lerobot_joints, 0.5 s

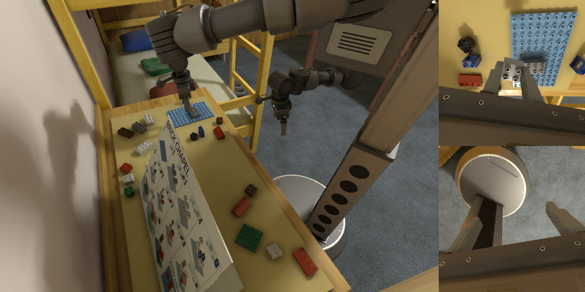R joints -2 -4 -53 97 -9 -110 20, 230 16 20, -11 -14 -98, 67 -74 3, 110. L joints 70 27 -93 71 -73 -9 0, 556 247 106, -4 -5 -100, 74 -67 1, 30. Torso joints 856. Base. Camera -30 773 665, 43 -54 -72, -79 -61 -1
{"right_j1.pos": -1.7, "right_j2.pos": -3.9, "right_j3.pos": -53.2, "right_j4.pos": 97.3, "right_j5.pos": -9.2, "right_j6.pos": -110.0, "right_j7.pos": 20.2, "right_grip.pos": 100, "left_j1.pos": 70.3, "left_j2.pos": 27.4, "left_j3.pos": -92.6, "left_j4.pos": 70.8, "left_j5.pos": -72.8, "left_j6.pos": -8.8, "left_j7.pos": 0.0, "left_grip.pos": 28, "t1.pos": 855.7, "forward.pos": 0.0, "left.pos": 0.0, "turn_left.pos": 0.0}

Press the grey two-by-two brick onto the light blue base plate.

{"right_j1.pos": -1.7, "right_j2.pos": -3.9, "right_j3.pos": -53.2, "right_j4.pos": 97.3, "right_j5.pos": -9.2, "right_j6.pos": -110.0, "right_j7.pos": 20.2, "right_grip.pos": 100, "left_j1.pos": 65.8, "left_j2.pos": 15.2, "left_j3.pos": -92.0, "left_j4.pos": 60.5, "left_j5.pos": -69.7, "left_j6.pos": -12.4, "left_j7.pos": 15.8, "left_grip.pos": 0, "t1.pos": 855.8, "forward.pos": 0.0, "left.pos": 0.0, "turn_left.pos": 0.0}
